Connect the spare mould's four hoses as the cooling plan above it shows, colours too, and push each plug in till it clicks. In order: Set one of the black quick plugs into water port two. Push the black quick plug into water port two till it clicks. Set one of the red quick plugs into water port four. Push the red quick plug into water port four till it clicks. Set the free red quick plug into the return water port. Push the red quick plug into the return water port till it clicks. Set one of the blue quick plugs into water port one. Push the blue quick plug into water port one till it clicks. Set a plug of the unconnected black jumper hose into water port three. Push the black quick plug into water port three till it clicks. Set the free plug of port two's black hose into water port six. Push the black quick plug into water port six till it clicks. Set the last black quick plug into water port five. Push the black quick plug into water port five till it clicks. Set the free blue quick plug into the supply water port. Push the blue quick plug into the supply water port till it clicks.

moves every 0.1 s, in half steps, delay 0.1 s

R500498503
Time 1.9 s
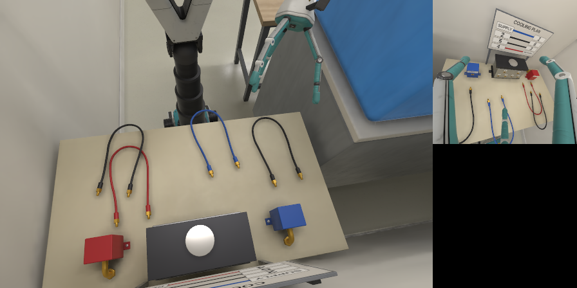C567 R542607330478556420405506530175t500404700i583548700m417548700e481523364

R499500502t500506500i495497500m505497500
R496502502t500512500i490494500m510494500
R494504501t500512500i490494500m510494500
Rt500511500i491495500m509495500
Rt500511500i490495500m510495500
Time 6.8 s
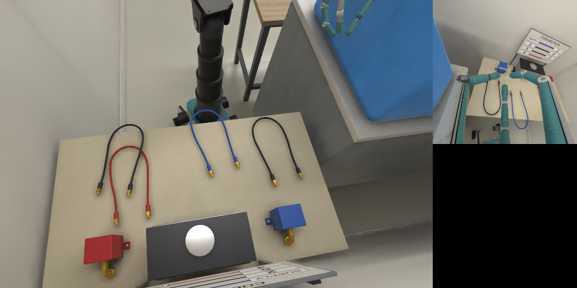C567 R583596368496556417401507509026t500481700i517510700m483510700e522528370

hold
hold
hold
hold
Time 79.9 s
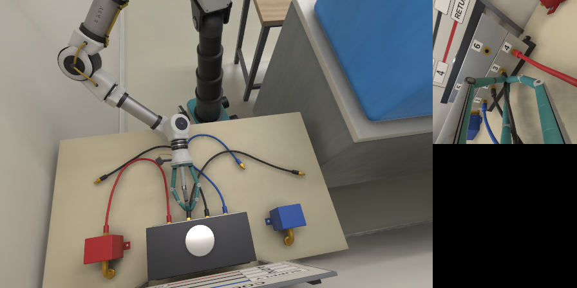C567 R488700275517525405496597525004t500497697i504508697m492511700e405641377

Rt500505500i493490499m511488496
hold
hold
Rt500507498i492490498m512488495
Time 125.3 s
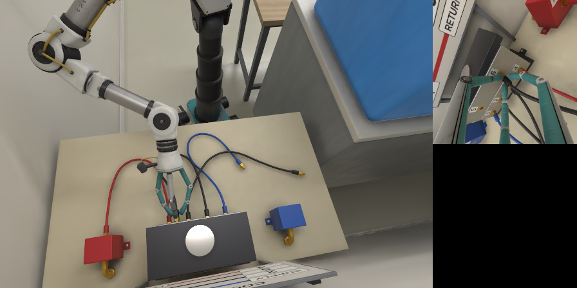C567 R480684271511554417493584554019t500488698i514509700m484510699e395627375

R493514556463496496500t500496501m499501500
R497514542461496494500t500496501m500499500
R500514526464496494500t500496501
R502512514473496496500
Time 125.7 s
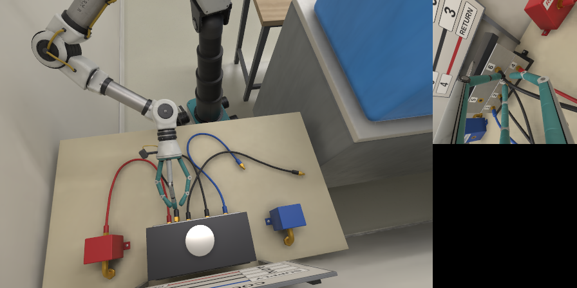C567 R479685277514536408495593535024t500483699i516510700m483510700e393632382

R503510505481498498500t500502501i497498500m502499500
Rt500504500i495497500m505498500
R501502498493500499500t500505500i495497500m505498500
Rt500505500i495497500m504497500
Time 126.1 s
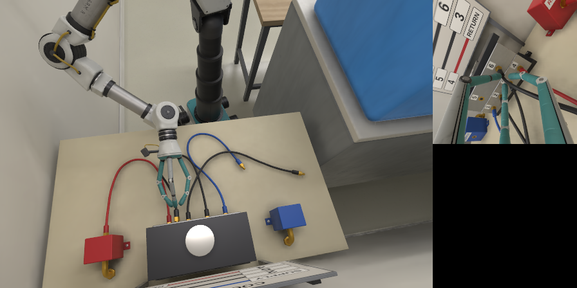C567 R479686277515528405496596527016t500486699i512508700m488508700e394635385

R501498498496500499500t500505500i495497500m504497500
Rt500505500i495497500m504497500
R502498501496500499500t500506500i495497500m505498500
Rt500506500i495496500m505497500
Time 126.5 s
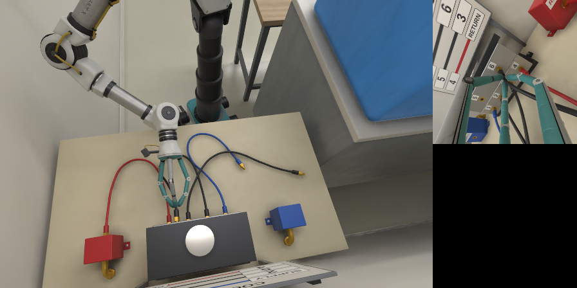C567 R479686277515526405496597525008t500489700i508506700m491505700e394635385

R501498498497500500500t500503499i494496499m506497499
R502492494497500500500i498498499m507496499
R503486487t500508497i493496497m506497497
R503484480t500515495i485491493m514492494
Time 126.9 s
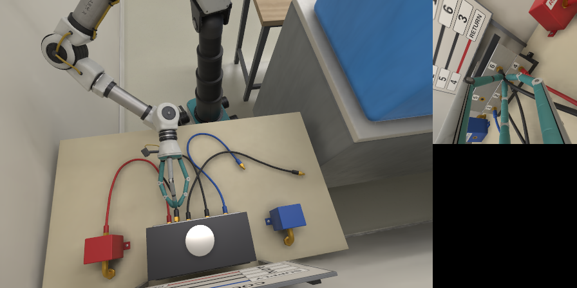C567 R479686277515525404496597524007t500489701i509505701m492504701e394636385

R504484473t500520492i476486489m522487489
R505486465t500521491i474484487m525485488
R504488460i474484488
R504488454
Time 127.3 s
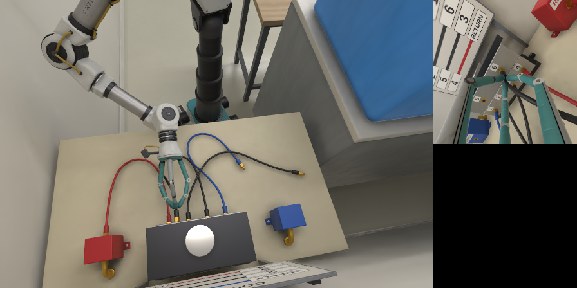C567 R480684275516525404496597524004t500494699i507507699m491505700e395636384

R503490451t500518493
R504492460
hold
hold
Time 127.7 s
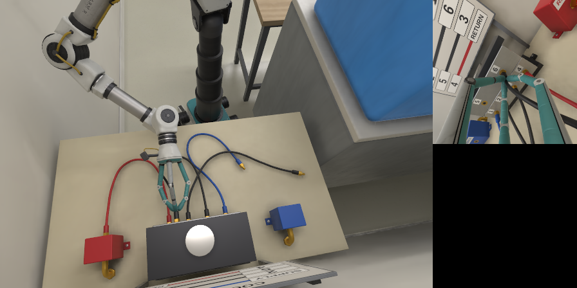C567 R480684273516525404496597525004t500495698i507508698m491504699e395636383

Rt500512496i482486494m519490493
Rt500506499i489490498m513494497
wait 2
Rt500507498i488489497m514493496
Rt500508497i487488496m515492495
Rt500509497i485487496m517491495
Rt500510496i484486495m518491494
Rt500511496i483486494m520490494
R503496471t500512495i481485493m521489492
R504496483t500513495i480484493m522488492
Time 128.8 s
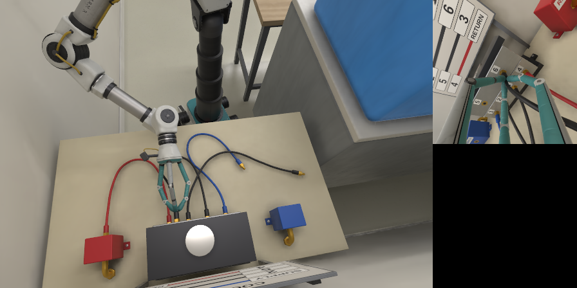C567 R480684273516525404496597525004t500496699i506508698m490504699e395636383

R502496494t500514494i479483492m524488491
R502496501t500512496i482485494m521489493
R502496504t500510496i484487494m519491494
Rt500502498i494493497m509497497
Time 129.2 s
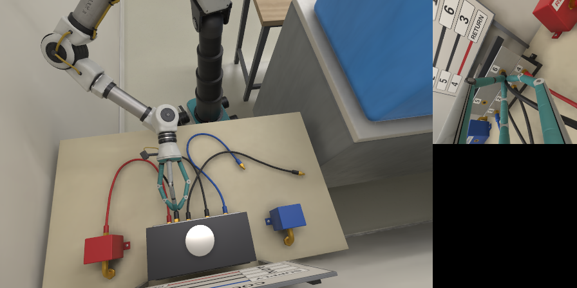C567 R479684274516525404496597524004t500494699i506507699m490503699e395635384

Rt500492500i505499500m499503499
Rt500489501i508502501m495505500
Rt500489501i509502501m494506500
Rt500495501m495504501
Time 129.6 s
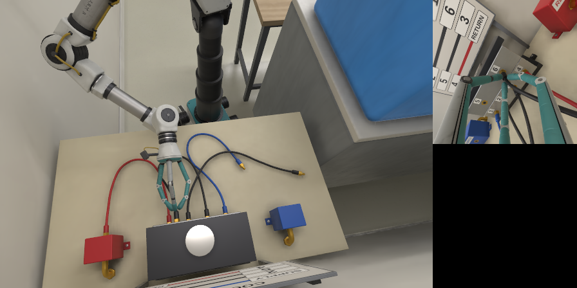C567 R479684274515524404496597524016t500485699i512507699m487507699e395636384

Rt500499500i502501500m499501500
Ri499500500
R502488507504500501500t500499500i500501500m500500501
R500474510513500503500t500499500i500501500m499500500
R503456515525498504500t500498500i502501500m498501500
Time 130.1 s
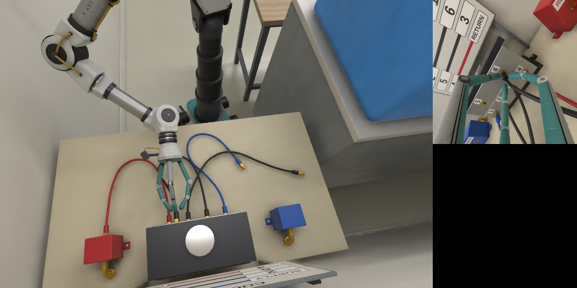C567 R479683274515525404496597525023t500482700i515509699m484509700e394634383

R512442523536496506500
R536446534538486510500
R572460545534474512500
R601476550524462512500
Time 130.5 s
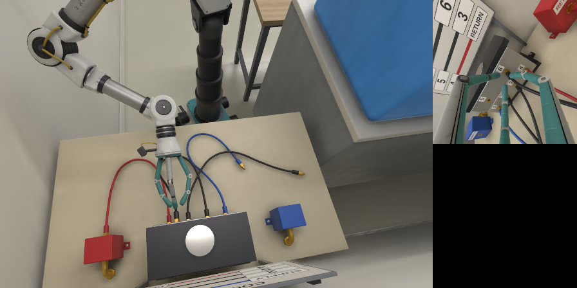C567 R482677278518542411491591542027t500480700i517510699m483510700e391625378

R621488551515456510500
R629494550511454509500
R634496551508452509500
R635496549508452509500
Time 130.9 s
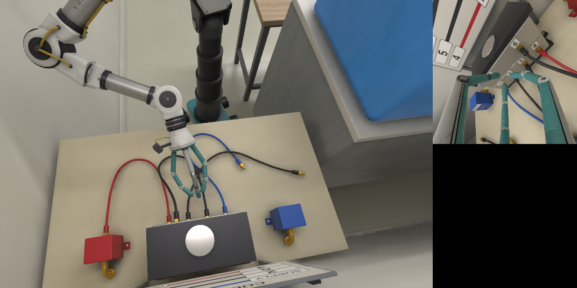C567 R502676286534552422476585546027t500480700i517510699m483510700e395626374

R635496549508450509500
R634496547511450509500
R636496548511450509500
R636496548511452509500
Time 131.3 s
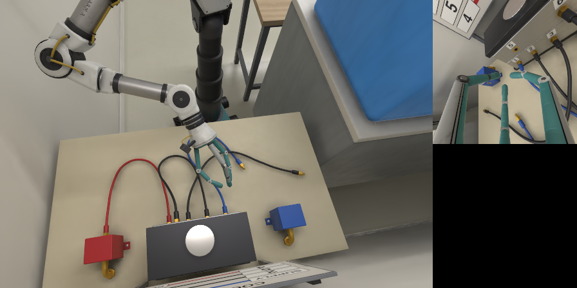C567 R524676294551558436459581541027t500480700i517510699m483510700e403629366

R636498548508452509500
R636496548508452509500
R637496546511452509500
R637496546511452509500
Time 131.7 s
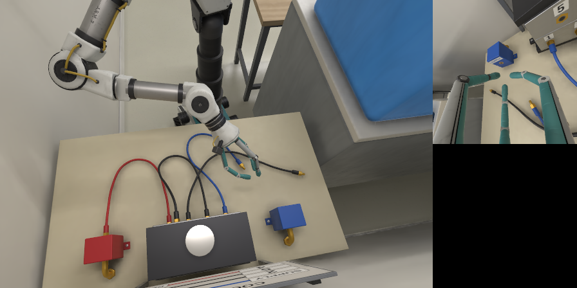C567 R547676303562563454446577533027t500480700i517510699m483510700e416629356

R637498546511452509500e598480432
R631506544508454509500e600482439
R622522539508458509500e601488451
R601546530508468506500e588498468
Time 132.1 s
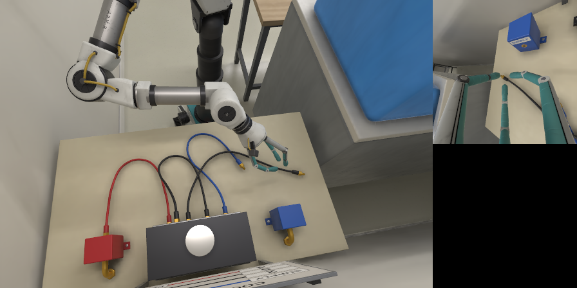C567 R569678311568569474435573521027t500480700i517510699m483510700e432627346

R573568518505480504500e567514487
R547584509e549528503
R532590502500496500500e536536513
R522588502500498500500e528532513
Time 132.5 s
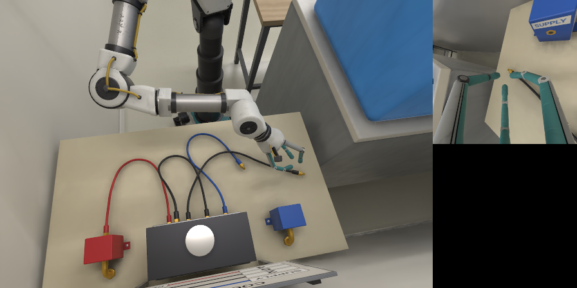C567 R581689314569571484431571516027t500480700i517510699m483510700e443630345

R518576499e526518506
R513558500e518506499
R507532501
hold
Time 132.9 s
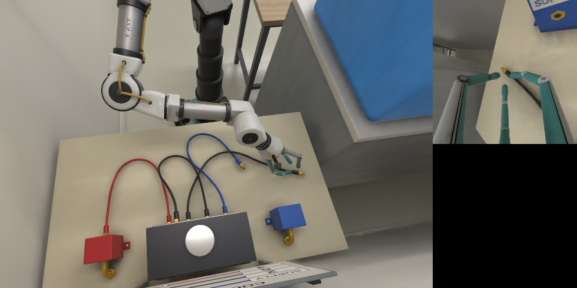C567 R584701314569571485431571515027t500480700i517510699m483510700e446632345

hold
hold
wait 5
R518508499
R535520498
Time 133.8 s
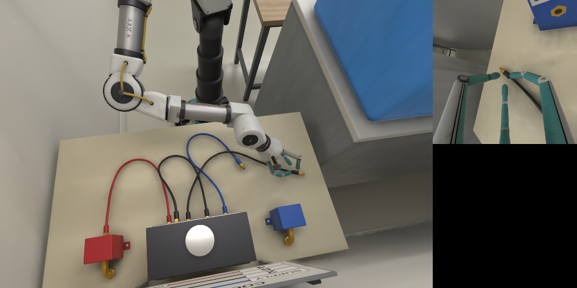C567 R584702314569571485431571515027t500480700i517510699m483510700e447633345

R548530495e552506496
R548536495e553500494
R538536494e545500495
R524534496e531504499
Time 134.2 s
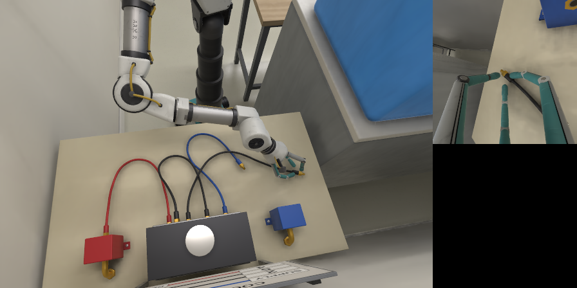C567 R591707312569571485431571515027t500480700i517510699m483510700e455633345

R511524499e517506501
Re509504502
hold
Rt500503500i498501501m502501501
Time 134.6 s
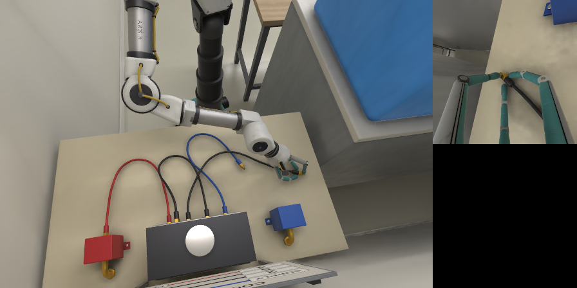C567 R593710312569571485431571515025t500480700i517508699m483508699e457634345

Rt500505500i496500501m504500501
Rt500505500i496500501
Rt500505500i496500501m504500501
Rt500501500i499502500m501502500
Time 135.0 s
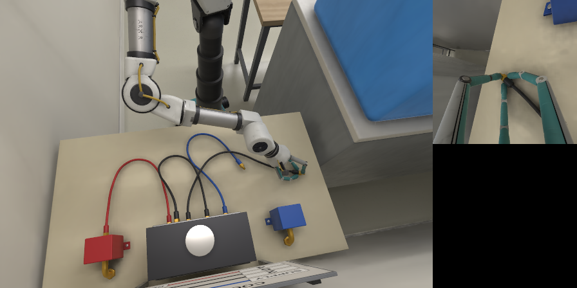C567 R593710312569571485431571515016t500485700i513506700m487506700e458634345

Rt500504498i495499498m506499498
hold
hold
Rm505499499
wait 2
R500478503
R500452503
R500418503
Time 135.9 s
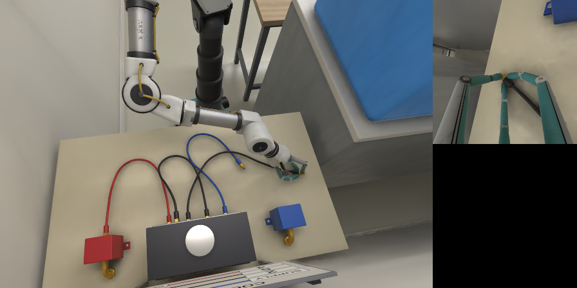C567 R593710312569571485431571515014t500487698i513506699m487506699e457633344

R500396503t500501500i494498498
R495384503500504500500
R483386499500508500500
R454406494498520499500i495499499
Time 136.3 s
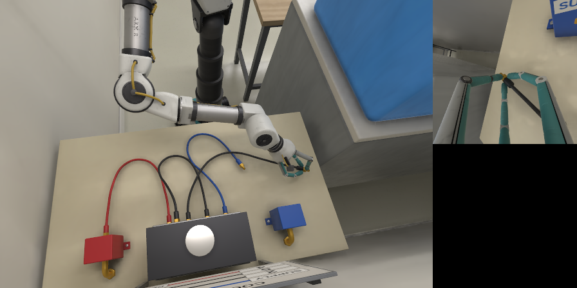C567 R592694312569571484431571516014t500487699i513506699m487506699e453626340

R423434484498532499500m506498498
R401464479498542499500
R391482476497546497500i494498498
R388492474497548497500t500500501e418534544
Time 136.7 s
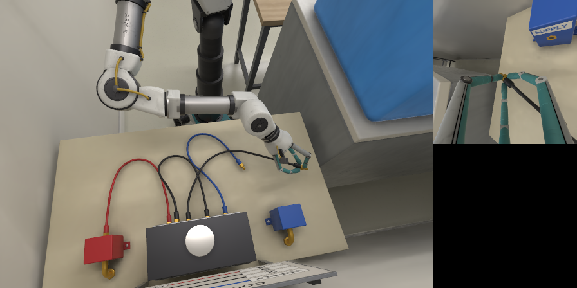C567 R580684308565570472435571527014t500488699i513506699m487506699e441627343

R388494474497548497500
R388496474497550497500
R389496472497550497500t500501499
R389498472497550497500
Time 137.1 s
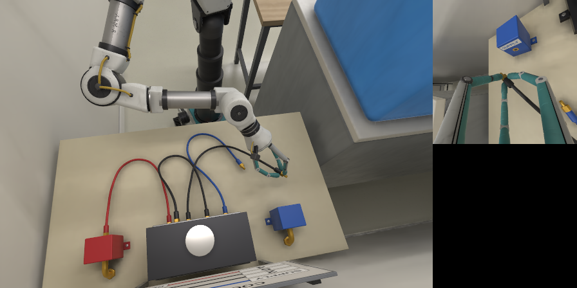C567 R561683302557569455446572542015t500487699i513506699m487506699e430631350

R389498472496550499500m506499498
R389496472496550499500
R389496472496550499500
R390496471497550497500
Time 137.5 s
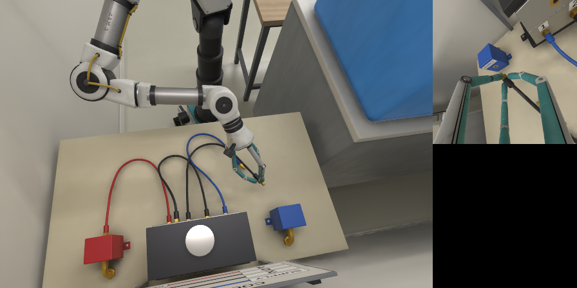C567 R542683296543567440460574554014t500488699i513506699m487506699e421633355

R390498471497550497500i495499498
R390498471497550497500
R393496468496548499500
R409496460496542499500
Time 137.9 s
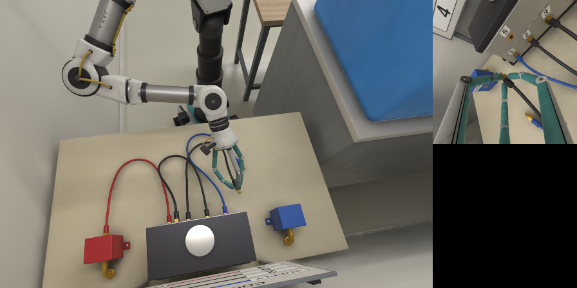C567 R523683290526566429477575562014t500488699i513506699m487506699e416633359

R429496451497534500500
R459498446498522499500
R483496451
R496498466500506500500
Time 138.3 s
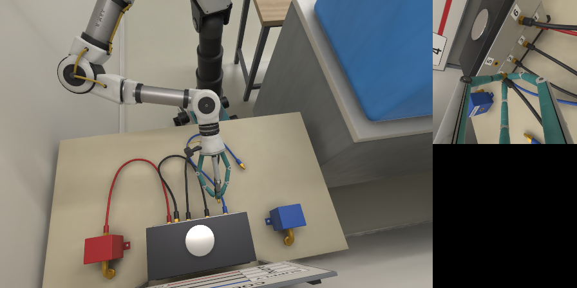C567 R511683282513565425489576564014t500488699i513507699m487506699e415632359

hold
R501496496
Ri494499499
hold
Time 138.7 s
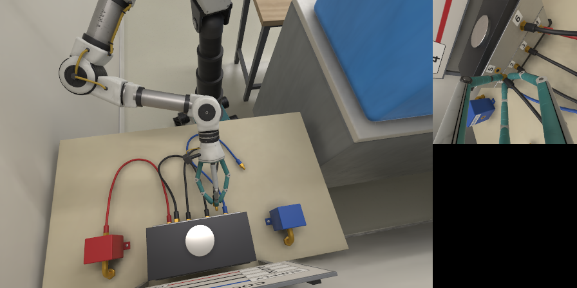C567 R511683278512565425490576564014t500488699i513507699m488506699e416632358

hold
Ri494498498
hold
hold
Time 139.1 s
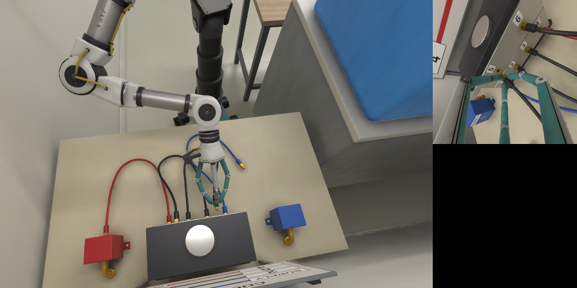C567 R511683278512565425490576564014t500488699i513507699m487506699e416632358

R505500491500498500500
R506502479
R507500472504498501500
R506496474507496501500
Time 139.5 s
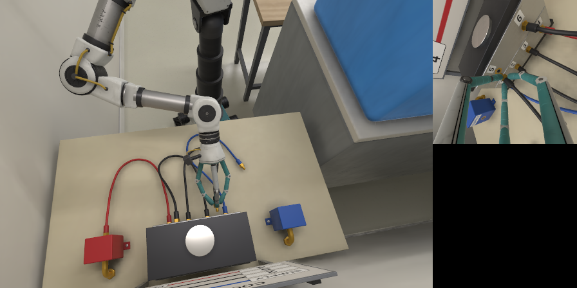C567 R512683276512565425489576564014t500488699i513507699m487506699e417632357

hold
hold
R500496500
Rt500501500i495498499m504498499
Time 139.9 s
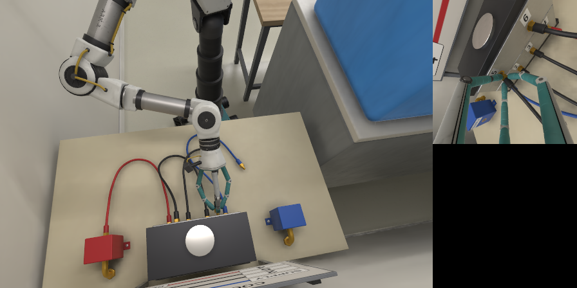C567 R512683274513567427488574566014t500488699i513507699m487506699e417631356

hold
hold
hold
R501496498t500503499i493496498m507497498
R501498496m508497497
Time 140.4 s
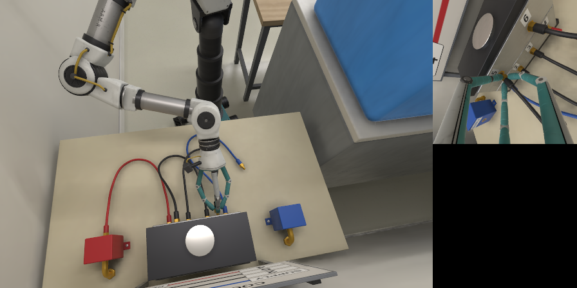C567 R512683274513567427488574566014t500488699i513507699m487506700e417631356

R502496491i493496497
R502496488m508496497
R503496484m507496498
R503498484
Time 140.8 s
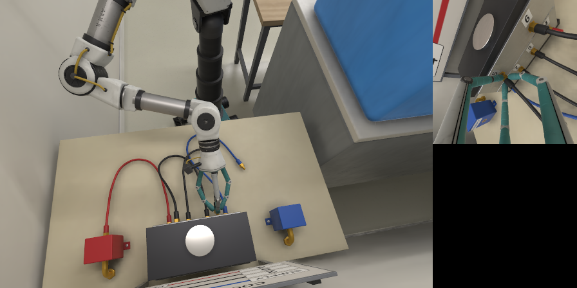C567 R512683272513568428488574567013t500491698i512508699m488508699e418631356

hold
R502498491
Rm507494497
hold
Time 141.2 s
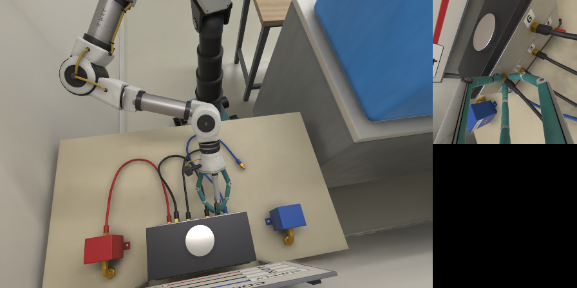C567 R512683271514568428488574567014t500491698i512509699m487508699e418631356

hold
hold
Rt500499500
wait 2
R502496501i497497499m504497499
R501498508497502500500t500501500i500500501m500500501
R499502517486502499500t500499500i501500500m499500500
R497508529474502497500t500498500i501501500m499501500
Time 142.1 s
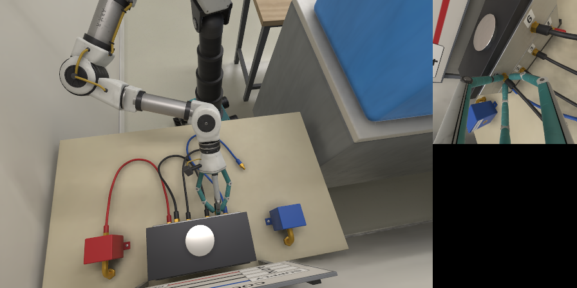C567 R512683272513566426488575565016t500490698i513510700m486509700e418631356

R495512545465500495500t500497500i502501499m498501499
R495512555462500493500
R494512559459500493500t500498500i501500500
R495514557459500493500t500496501
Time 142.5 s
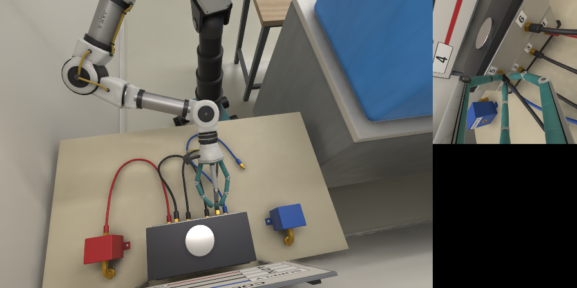C567 R511684278514551415491586550021t500487698i515511699m484510699e415636363

R498514544459502493500t500495502i501499501
R499514527462500493500t500496501
R502512514471500495500
R501510506481500498500t500503500i498498500m501499501
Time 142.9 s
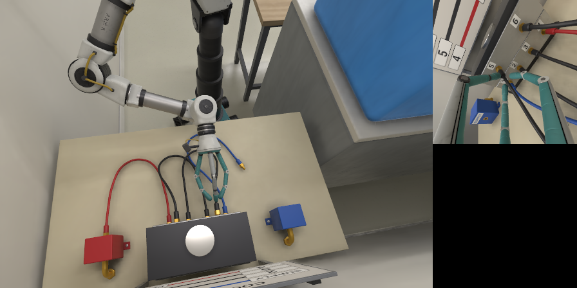C567 R511686282515532406495595531024t500482699i516510700m484510699e414642369

R502506501i496497500m503498501
R503502500493500499500t500504500i496497500m503497500
R501500498t500504500i496497500m505497500
R501498498496500499500t500504500i496497500m505497500
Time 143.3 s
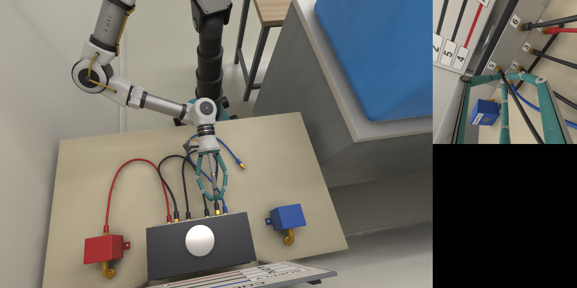C567 R511686282516527405495596527014t500487699i512507700m488507699e415643369

Rt500504500i496498500
R502498501496500499500t500504500i495498500m505497500
Rt500505500i495498500m505497500
Rt500505500i495497500
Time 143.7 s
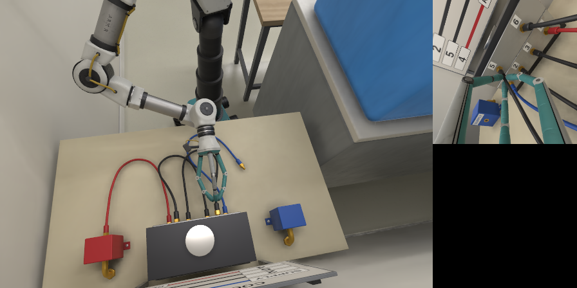C567 R511686282516525404496597525008t500489700i509505700m491505700e416644370

R502492494497500500500t500507499i494497499m506496499
R503486487t500506498i493496497m507496497
R503484480t500513495i484491493m516491493
R503486474t500519492i477486489m524486489
